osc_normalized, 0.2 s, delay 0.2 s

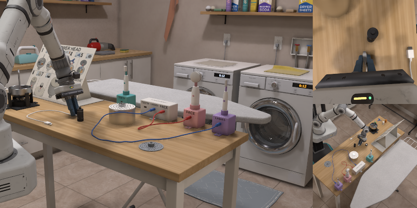R 491 334 17, 8 -36 -93, -97 -23 1, 12. Base. Camera -149 -1018 434, 61 76 -25, 78 -62 2

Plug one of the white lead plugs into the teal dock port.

[0.055, 0.017, 0.194, -0.003, -0.003, 0.311, 1.00, 0.000, 0.000, 0.000]
